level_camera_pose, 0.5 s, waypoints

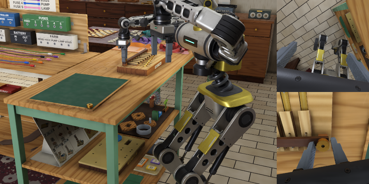R -77 529 1960, 0 100 0, -20 0 -98, 35. L 88 331 1282, 0 100 0, -38 0 92, 110. Base. Camera 1371, 0 35 94, 100 -1 0
R481632740500600500480500402035 L522583571500600500462500592110 B500500500

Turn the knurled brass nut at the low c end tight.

R481632740500600500483500401000
